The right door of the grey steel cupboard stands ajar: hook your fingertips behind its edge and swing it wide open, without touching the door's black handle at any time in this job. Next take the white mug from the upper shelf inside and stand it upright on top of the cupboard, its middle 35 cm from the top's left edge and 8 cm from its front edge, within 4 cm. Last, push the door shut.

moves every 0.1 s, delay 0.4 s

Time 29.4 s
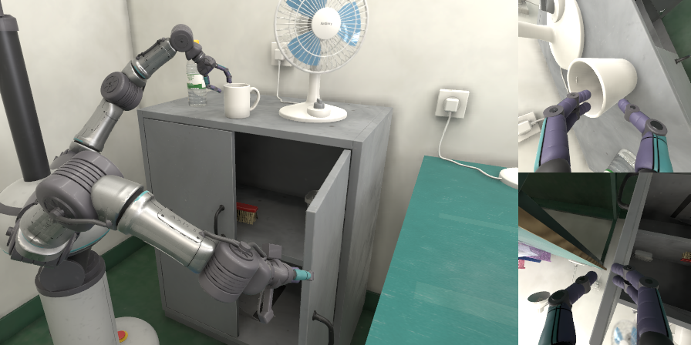C523 R517597370564550559423535554015t500487596i508513597m492513597e440553358 L472542516560575528432566468029t500520596i508480597m492480597e404544499

R521485506516506504500 L460492482502500496500t500502500i500498500m500498500e465501516
R521490509513505503500 L461492482502500496500t500504500i500496500m500496500e473505516
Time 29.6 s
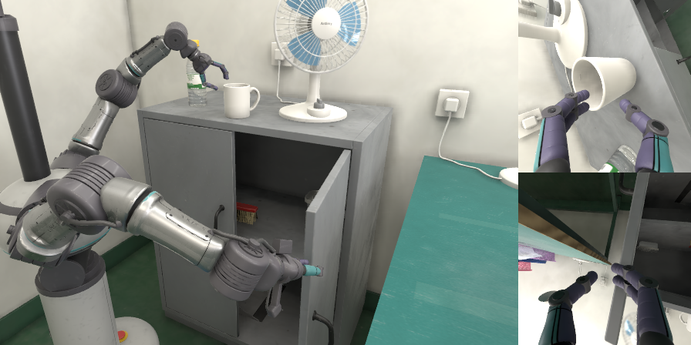C523 R521594371565545561425526560015t500487596i508512597m492513597e442555359 L469539515563572529434569470032t500522596i508479597m492479597e400543500

R520495512509503502500 L466493484501500496500t500502500i500498500m500498500e480506513
R519501514505501501500 L475495488501500497500t500505500i500495500m500495500e488505509
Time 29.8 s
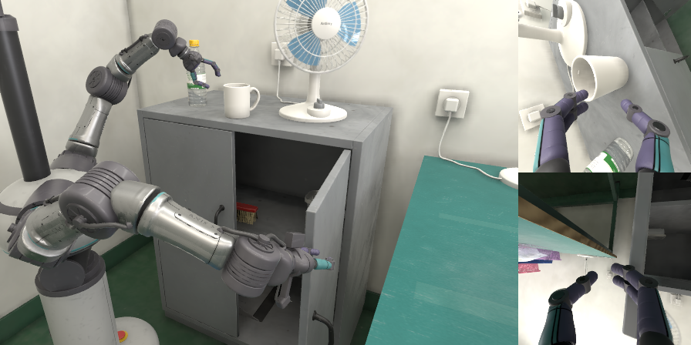C523 R526590372566539564427515566015t500487596i508512597m492513597e445558360 L462537512565570530436571470035t500523596i508477597m492477597e392541503

R515505514 L483496492t500507500i500492500m500493500e494504506
R509504509 L492498496t500510500i500490500m500490500e498502503
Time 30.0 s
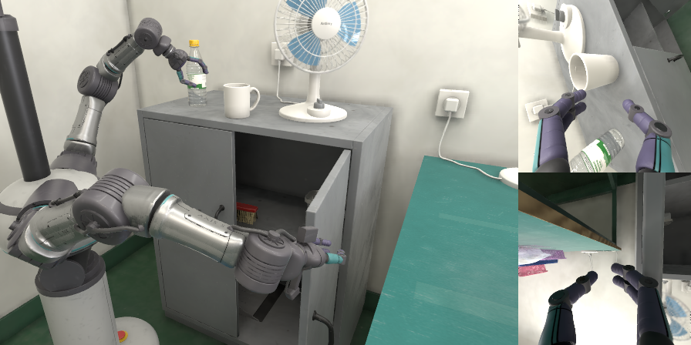C523 R530587374568534565429505571015t500487596i508512597m492513597e448561362 L454536508567567531439574472039t500525596i508475597m492475597e385541506

L497499499500500500500t500511500i500488500m500488500e500501501
Lt500511500i500489500m500489500
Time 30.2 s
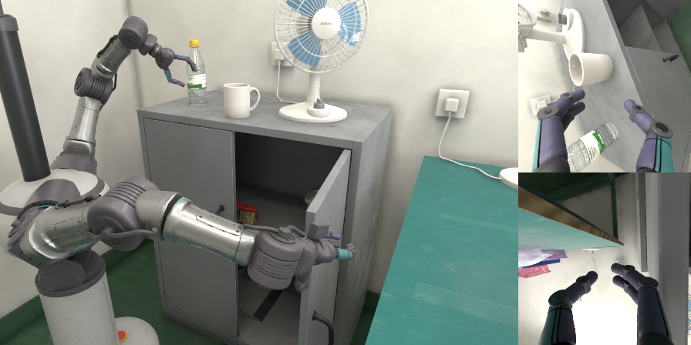C523 R534587376569531566431501572015t500487596i508512597m492513597e451565364 L447534505569565532441576472042t500527596i508474597m492474597e380542509

hold
hold
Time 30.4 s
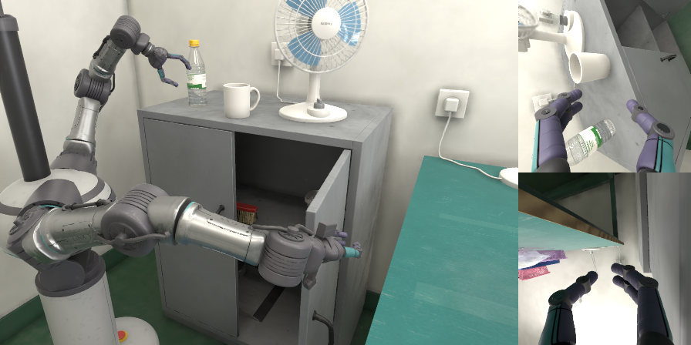C523 R537588379568531566431500572015t500487596i508512597m492513597e454569366 L444534503569564532442576473050t500531596i508469597m492470597e379543510

hold
hold
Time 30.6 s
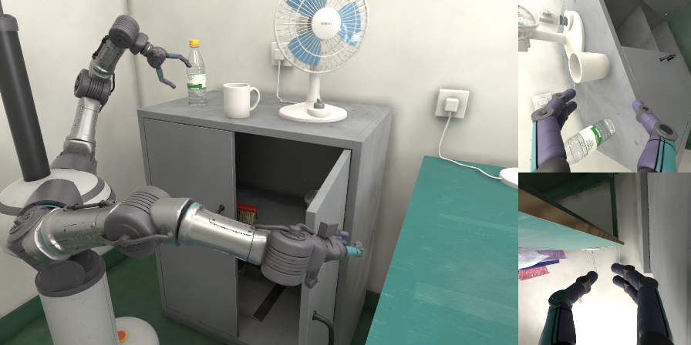C523 R538588380568531566431500572015t500487596i508512597m492513597e455570367 L444534503569564532442576473063t500537596i508463597m492463597e379543511

R500500499
hold
